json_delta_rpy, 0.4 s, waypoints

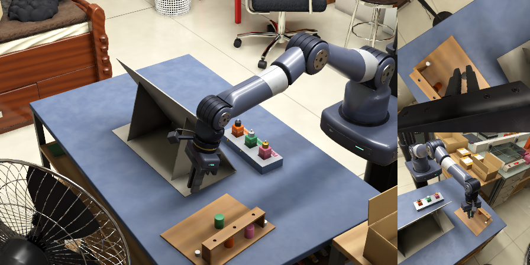R 778 16 126, 25 -7 -97, -28 -96 0, 13. Base. Camera 1508 997 1150, -50 -65 -57, -79 61 -1

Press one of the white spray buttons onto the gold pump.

{"arm": {"position": {"x": -89.7, "y": 2.2, "z": 11.9}, "rotation": {"roll": -0.1, "pitch": 0.0, "yaw": -0.7}, "grip": 0.00}, "base": {"forward": 0.0, "left": -0.1, "turn_left": 0.0}}
